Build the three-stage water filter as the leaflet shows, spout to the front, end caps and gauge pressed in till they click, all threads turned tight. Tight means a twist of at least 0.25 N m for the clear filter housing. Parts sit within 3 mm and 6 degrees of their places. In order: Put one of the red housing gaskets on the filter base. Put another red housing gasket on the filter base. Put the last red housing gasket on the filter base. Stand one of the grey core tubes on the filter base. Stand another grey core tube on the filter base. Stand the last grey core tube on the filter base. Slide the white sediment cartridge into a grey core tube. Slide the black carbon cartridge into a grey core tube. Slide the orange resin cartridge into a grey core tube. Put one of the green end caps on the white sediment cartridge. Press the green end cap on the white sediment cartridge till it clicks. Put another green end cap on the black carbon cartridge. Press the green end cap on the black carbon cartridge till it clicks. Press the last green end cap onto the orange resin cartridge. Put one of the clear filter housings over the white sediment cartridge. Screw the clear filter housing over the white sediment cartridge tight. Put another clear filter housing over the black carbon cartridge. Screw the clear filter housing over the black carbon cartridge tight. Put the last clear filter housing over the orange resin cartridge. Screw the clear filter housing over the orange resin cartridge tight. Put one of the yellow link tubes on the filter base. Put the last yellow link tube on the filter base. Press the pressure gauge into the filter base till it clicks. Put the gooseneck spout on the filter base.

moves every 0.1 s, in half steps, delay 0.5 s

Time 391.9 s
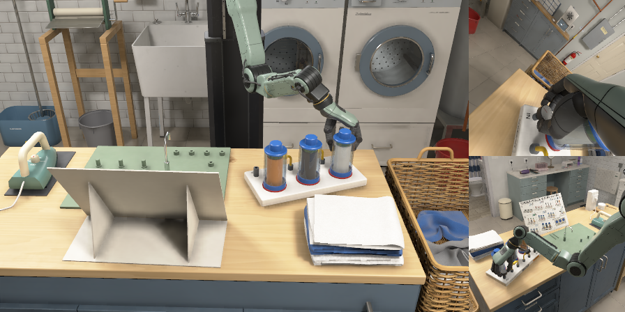C531 R583698591498599488599501488030t519531648i531580650m508580649r487552568e518667669

R500522500t504534488i497481494m500485494
R498520499
R498520499i497481494
R497526501
R497528501
R498526499
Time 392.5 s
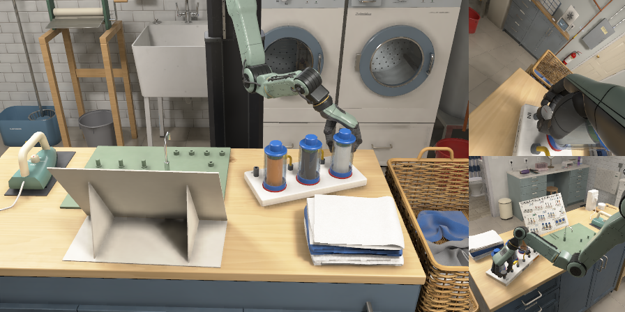C531 R583700591498599489599501488029t519532648i531580650m508580649r487551568e518667670

hold
R498524499
R498516499
R498508499
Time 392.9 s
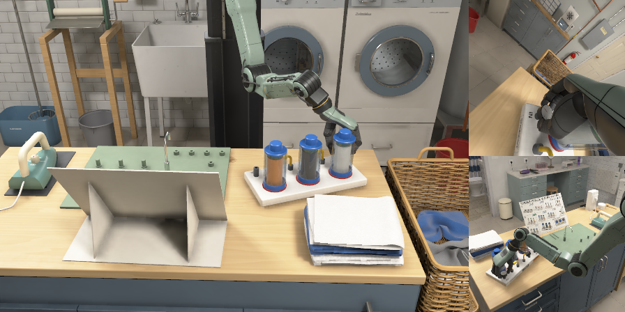C531 R583701591499599488599500488028t519532648i531580650m508580649r487551568e518667670

R498500499
R498492499
R498492499
hold
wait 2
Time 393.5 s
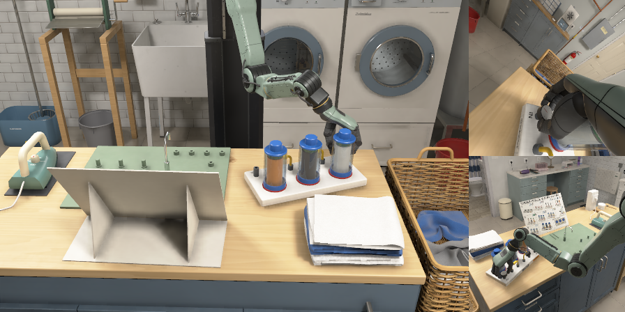C531 R583701591498599488599500488029t519532648i531580650m508579649r487551568e518667670

hold
R498496499500502500500t501518496i499491498m499492498
R498500499t500501500i500499500m500499500
R498500499498504499500t500499500i500501500m500501500
hold
R498502499500504500500t500500499i499500499m500500499
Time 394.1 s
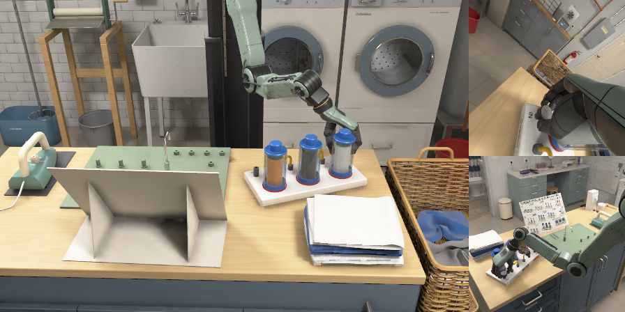C531 R583701591498599489599501488029t519532648i531580650m509580649r487551568e518667670

Rt500499500i499501500m500501500
R500500500500502500500t500495500i500504500m500504500r500500501
Rt500492500i500508500m500509500r500498505
Rt500492500i500509499m500510500r500497508
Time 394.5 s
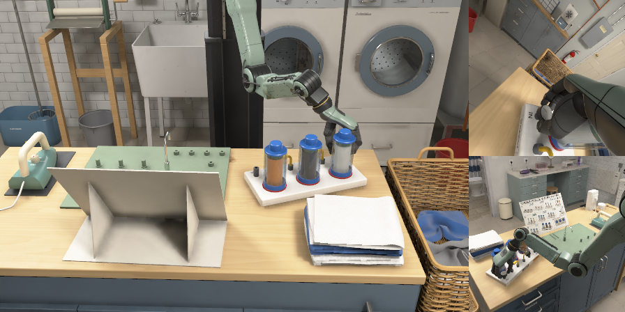C531 R583701591498599488599500486033t519530649i531582650m508582650r487551568e518667671

Ri500505500m500505500r500498508
Rr500499506
R500494500t500498500i500501500m500501500
R499474502r500500502
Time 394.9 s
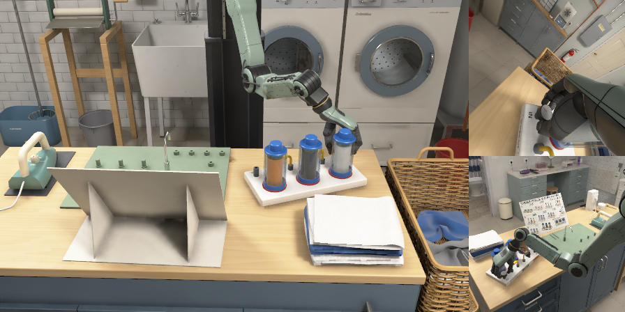C531 R583701590498599488599500484039t519527648i531585650m508585649r487551568e518667671

R495454502
R482442504496502501500
R463440508490502503500
R435450515485502505500
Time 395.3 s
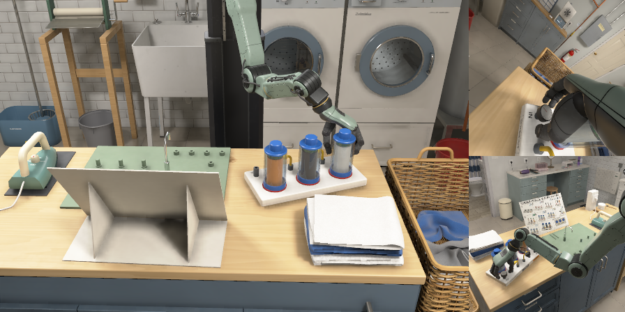C531 R583701590498599488599500484052t519521648i531592650m508592649r487548578e518667671

R412464520480504508500
R402476521478506509500
R399484517476506508500
R397488510476504508500
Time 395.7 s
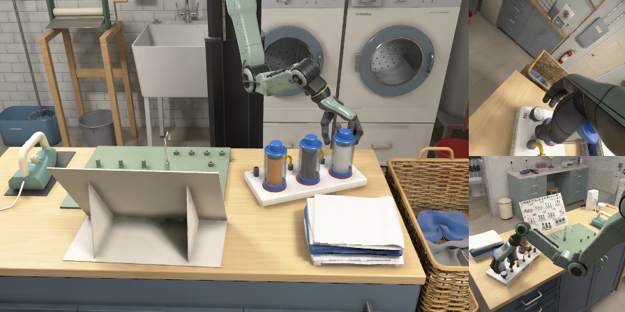C531 R580691591498599486599500484054t519519648i531593650m508593650r487548579e518667670

R396490506475504510500
R396490501475506510500
R397490498475506510500
R398490496475504510500
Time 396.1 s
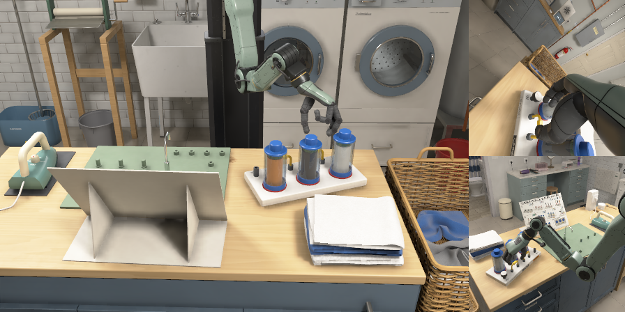C531 R561683595493595470598501480054t519519648i531593650m508593650r487548579e511671679

R396492493475504510500
R397492491473504510500
R397492491474504508500
R395492491474504508500
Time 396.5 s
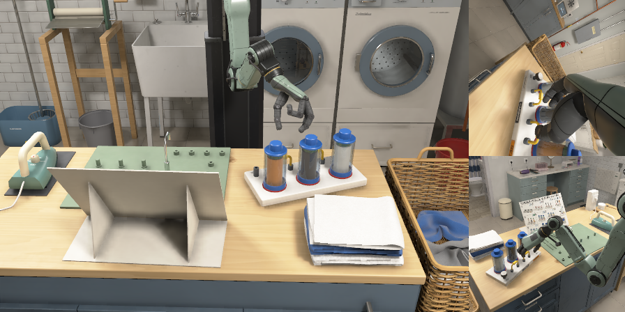C531 R538680595486587453597503476054t519519648i531593650m508593650r487548579e503675692

R398494490475506510500
R398496488475506510500
R396496487476504508500
R396496487476504508500
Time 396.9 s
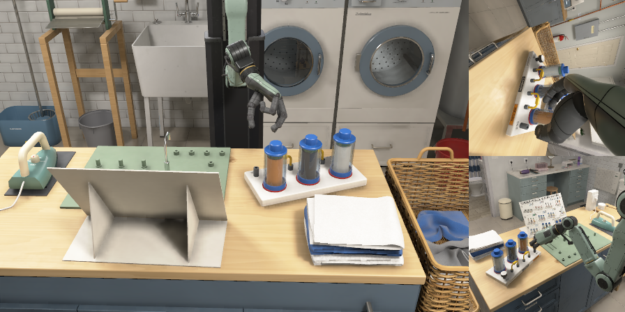C531 R516677593480576438596504474054t519519648i531593650m508593650r487548579e499677703

R397494485474504508500
R397494485474504508500
R398492483474504508500
R400492482476504508500
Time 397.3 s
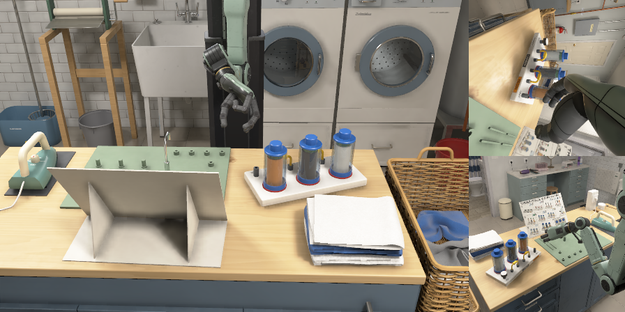C531 R493675590475561425595503470054t519519648i531593650m508593650r487548579e499677710

R400498482476504507500
R405516481476504507500
R419542484479504505500
R448574490488502504500
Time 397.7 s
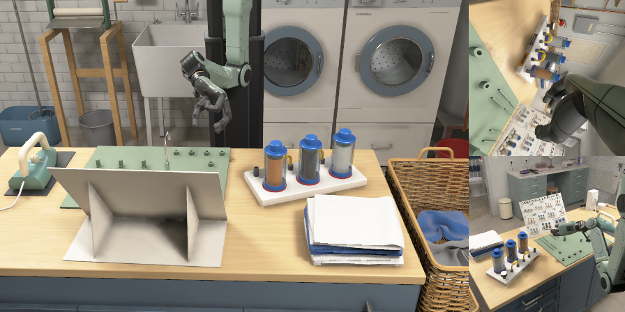C531 R470673587471544415595502468054t519519648i531593650m508593650r487548579e499677710

R474592495495502502500
R492598497497502501500
R502592501
R502572501
